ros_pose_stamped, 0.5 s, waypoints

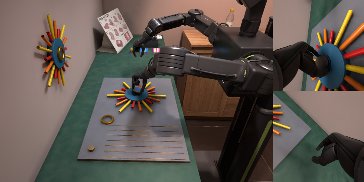R 494 -355 138, 0 0 -100, 100 1 0, 12, tips 12 22 104, 13 57 105, 6 37 62, -8 34 56, -18 33 50. L 498 -85 58, 29 29 -91, -71 71 0, 29, tips 13 -10 104, 12 -65 105, 5 -37 53, -9 -36 48, -19 -35 44. Base. Camera 480 808 635, 2 -84 -55, -100 -2 0
right_pose: {position: {x: 0.4938, y: -0.3548, z: 0.1382}, orientation: {x: -0.704, y: -0.710, z: 0.002, w: 0.000}}
right_gripper: {position: 0.0116}
right_thumb: {thumb_x: 0.0124, thumb_y: 0.0224, thumb_z: 0.1043}
right_index: {index_x: 0.0127, index_y: 0.0567, index_z: 0.1049}
right_middle: {middle_x: 0.0055, middle_y: 0.0366, middle_z: 0.0620}
right_ring: {ring_x: -0.0083, ring_y: 0.0335, ring_z: 0.0555}
right_little: {little_x: -0.0176, little_y: 0.0327, little_z: 0.0498}
left_pose: {position: {x: 0.4979, y: -0.0850, z: 0.0580}, orientation: {x: -0.374, y: 0.903, z: 0.080, w: 0.194}}
left_gripper: {position: 0.0290}
left_thumb: {thumb_x: 0.0127, thumb_y: -0.0097, thumb_z: 0.1045}
left_index: {index_x: 0.0125, index_y: -0.0652, index_z: 0.1053}
left_middle: {middle_x: 0.0051, middle_y: -0.0374, middle_z: 0.0535}
left_ring: {ring_x: -0.0087, ring_y: -0.0356, ring_z: 0.0478}
left_little: {little_x: -0.0186, little_y: -0.0347, little_z: 0.0437}
base: {forward: 0.0000, left: 0.0000, turn_left: 0.000}

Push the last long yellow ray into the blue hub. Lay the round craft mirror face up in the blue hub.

right_pose: {position: {x: 0.4929, y: -0.3548, z: 0.1376}, orientation: {x: -0.704, y: -0.710, z: 0.002, w: 0.000}}
right_thumb: {thumb_x: 0.0125, thumb_y: 0.0221, thumb_z: 0.1043}
right_index: {index_x: 0.0126, index_y: 0.0559, index_z: 0.1048}
right_middle: {middle_x: 0.0055, middle_y: 0.0367, middle_z: 0.0622}
right_ring: {ring_x: -0.0083, ring_y: 0.0337, ring_z: 0.0549}
right_little: {little_x: -0.0181, little_y: 0.0337, little_z: 0.0486}
left_pose: {position: {x: 0.4959, y: -0.0871, z: 0.0540}, orientation: {x: -0.375, y: 0.904, z: 0.078, w: 0.189}}
left_gripper: {position: 0.0284}
left_thumb: {thumb_x: 0.0119, thumb_y: -0.0086, thumb_z: 0.1043}
left_index: {index_x: 0.0126, index_y: -0.0662, index_z: 0.1053}
left_middle: {middle_x: 0.0050, middle_y: -0.0374, middle_z: 0.0540}
left_ring: {ring_x: -0.0088, ring_y: -0.0358, ring_z: 0.0479}
left_little: {little_x: -0.0182, little_y: -0.0347, little_z: 0.0442}
base: {forward: -0.0001, left: 0.0001, turn_left: 0.000}
